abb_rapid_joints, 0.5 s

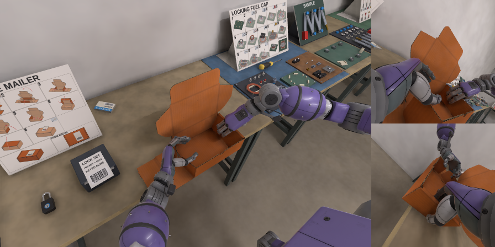R joints 55 42 -46 101 69 -59 -56, 486 -116 861, 30 -3 -95, 6 100 -1, 30, tips 16 28 123, 21 73 125, 4 73 125, -13 70 122. L joints 60 50 -79 82 28 38 95, 485 82 909, -3 -98 -19, -95 8 -30, 46, tips 15 -17 124, 21 -77 125, 4 -78 125, -12 -78 122. Torso joints 469. Base. Camera 183 341 1520, 51 -39 -77, -57 -82 3
T_ROB_R: MoveAbsJ [54.7,42.3,-46.4,101.0,69.1,-59.0,-55.6], vmax, fine, tool0;
T_ROB_R: g_MoveTo 30.4;
T_ROB_R: Set_thumb [15.5,27.6,123.3];
T_ROB_R: Set_index [21.0,72.8,124.6];
T_ROB_R: Set_middle [4.4,73.2,124.7];
T_ROB_R: Set_ring [-12.6,69.7,121.5];
T_ROB_L: MoveAbsJ [59.8,49.5,-78.8,82.1,28.0,37.7,95.0], vmax, fine, tool0;
T_ROB_L: g_MoveTo 45.8;
T_ROB_L: Set_thumb [15.0,-16.7,124.2];
T_ROB_L: Set_index [20.8,-77.4,125.3];
T_ROB_L: Set_middle [4.1,-77.6,125.0];
T_ROB_L: Set_ring [-12.4,-77.9,121.7];
Set_torso [469.4];
Set_base [0.0,0.0,0.0];

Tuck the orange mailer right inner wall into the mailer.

T_ROB_R: MoveAbsJ [48.3,45.6,-40.8,98.6,84.9,-50.0,-75.7], vmax, fine, tool0;
T_ROB_R: g_MoveTo 18.6;
T_ROB_R: Set_thumb [15.7,34.0,122.3];
T_ROB_R: Set_index [20.8,64.8,124.2];
T_ROB_R: Set_middle [4.4,69.5,124.8];
T_ROB_R: Set_ring [-12.6,66.8,121.6];
T_ROB_L: MoveAbsJ [59.0,48.4,-79.1,80.2,28.2,39.0,95.3], vmax, fine, tool0;
T_ROB_L: g_MoveTo 52.6;
T_ROB_L: Set_thumb [8.0,-10.1,123.4];
T_ROB_L: Set_index [20.8,-77.6,125.3];
T_ROB_L: Set_middle [4.1,-77.7,125.0];
T_ROB_L: Set_ring [-14.8,-77.1,121.8];
Set_base [-0.1,0.0,0.0];
